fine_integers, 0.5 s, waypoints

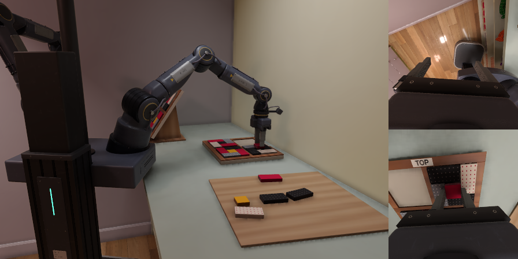R 336 -671 63, 0 0 -100, -93 -37 0, 38. L 341 286 314, 0 0 -100, 0 -100 0, 110. Base. Camera -914 -536 436, 96 13 -25, 13 -99 -1
33556,-67069,6255,-26006,17595,21,3833,34090,28592,31371,-31414,-1,35,11000,0,0,0

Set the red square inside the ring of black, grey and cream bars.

33525,-67126,5122,-26008,17596,25,3231,34080,28584,31375,-31417,-1,12,11000,0,0,0
